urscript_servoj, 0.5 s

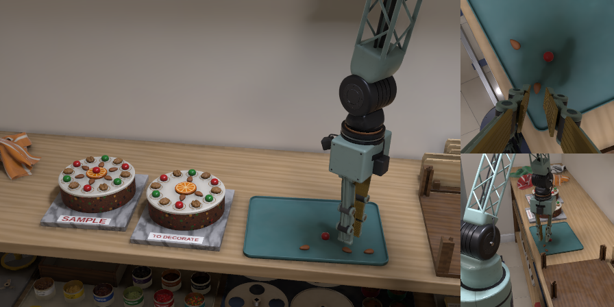R joints -48 32 137 1 10 -11, 374 388 67, 0 1 -100, 85 -53 0, 26. Torso joints 157. Camera -780 504 883, 87 12 -48, 13 -99 0
servoj([-0.8433, 0.5643, 2.3931, 0.0230, 0.1777, -0.1945])
rq_move(217)
set_torso([0.157])

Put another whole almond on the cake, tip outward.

servoj([-0.8468, 0.6030, 2.3961, 0.0032, 0.1406, -0.1899])
